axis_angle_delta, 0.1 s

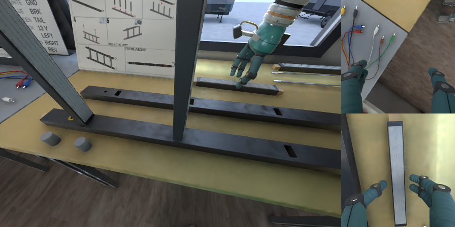R 454 -323 42, 10 9 -99, 89 -46 4, 48, tips 0 -33 146, 12 32 147, -12 32 147. L 428 478 161, 21 6 -98, -97 -9 -21, 126, tips 0 75 145, 12 -74 147, -12 -74 147. Base. Head -15 48. Camera 184 -20 241, 65 -17 -74, -26 -97 0

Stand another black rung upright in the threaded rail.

right position: 0.1 0.0 -1.4; rotation: -0.07 -0.99 -0.10 0.2; gripper: 4.8; thumb: 0.0 0.0 0.0; index: 0.0 0.0 0.0; middle: 0.0 0.0 0.0
left position: 0.0 0.0 0.0; index: 0.0 0.0 0.0; middle: 0.0 0.0 0.0
base: 0.0 0.0 0.0
